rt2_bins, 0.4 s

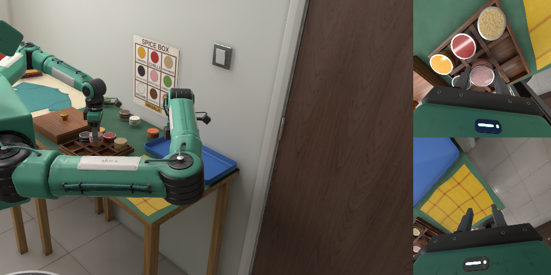R 567 -200 178, -1 0 -100, -27 -96 1, 44. L 461 242 74, 0 -1 -100, -49 -87 1, 53. Camera -32 -1078 814, 56 69 -46, 80 -59 10

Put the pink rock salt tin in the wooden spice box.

0 128 128 128 128 128 128 154 127 127 116 128 128 128 156
